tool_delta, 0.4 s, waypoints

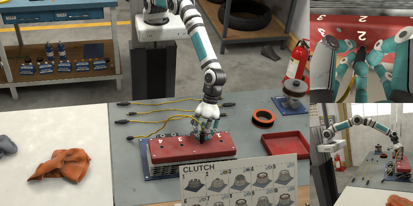R 200 1017 1098, -16 91 -37, 68 -17 -71, 29, tips 0 -31 146, 26 -8 108, 9 13 150, 12 -17 93, -16 -8 151. Base. Camera 1164, 0 61 79, 100 0 0

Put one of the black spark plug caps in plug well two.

R503498508501500500485t500500500i500500500m493491495r500500500l510506495 B500500500
